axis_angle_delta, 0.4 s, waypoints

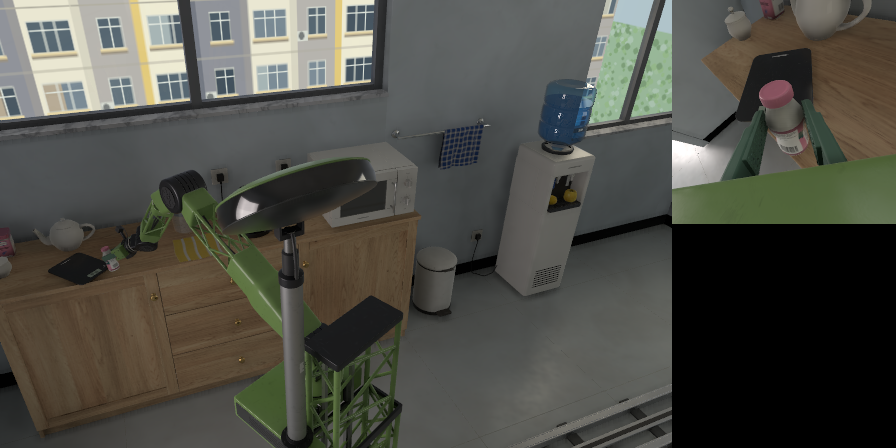R 1183 97 294, 76 40 -50, 47 -88 0, 44. Base. Camera -779 855 1568, 57 -64 -51, -74 -67 1

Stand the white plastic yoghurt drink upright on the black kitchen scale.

position: 8.0 2.7 1.8; rotation: 0.03 -0.07 1.00 5.5; gripper: 3.9
base: 0.0 0.0 0.0
